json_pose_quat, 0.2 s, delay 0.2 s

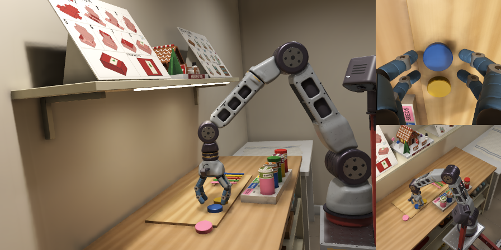R 765 145 53, 0 0 -100, 100 -1 0, 62, tips 18 -39 147, 18 39 147, -18 39 146, -18 -39 147. Base. Camera 376 1289 467, 37 -92 -11, -93 -37 -9
{"arm": {"position": [0.765, 0.145, 0.053], "rotation": [0.001, 0.709, 0.705, 0.000], "gripper": 0.062, "thumb": [0.018, -0.039, 0.147], "index": [0.018, 0.039, 0.147], "middle": [-0.018, 0.039, 0.146], "ring": [-0.018, -0.039, 0.147]}, "base": [0.000, 0.000, 0.000]}

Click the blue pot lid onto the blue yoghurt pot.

{"arm": {"position": [0.764, 0.145, 0.028], "rotation": [-0.002, 0.707, 0.707, 0.002], "gripper": 0.047, "thumb": [0.018, -0.031, 0.147], "index": [0.018, 0.031, 0.147], "middle": [-0.018, 0.031, 0.147], "ring": [-0.018, -0.031, 0.147]}}
